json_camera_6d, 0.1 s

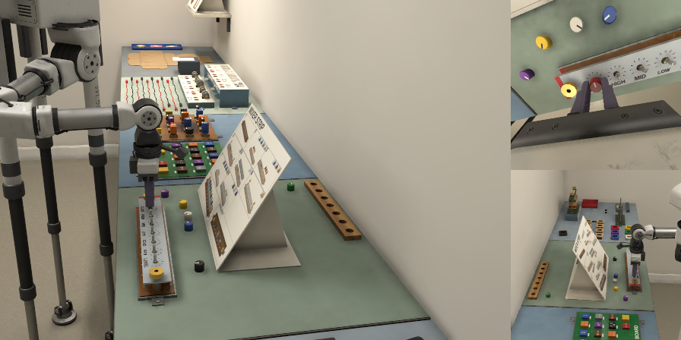R -266 74 1359, -4 92 39, 14 39 -91, 21. Base. Camera 670, 4 -92 -39
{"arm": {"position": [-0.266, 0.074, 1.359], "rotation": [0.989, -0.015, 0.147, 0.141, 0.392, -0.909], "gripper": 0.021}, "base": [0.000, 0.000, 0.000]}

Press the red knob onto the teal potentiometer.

{"arm": {"position": [-0.266, 0.079, 1.361], "rotation": [0.989, -0.015, 0.147, 0.141, 0.391, -0.909], "gripper": 0.000}, "base": [0.000, 0.000, 0.000]}
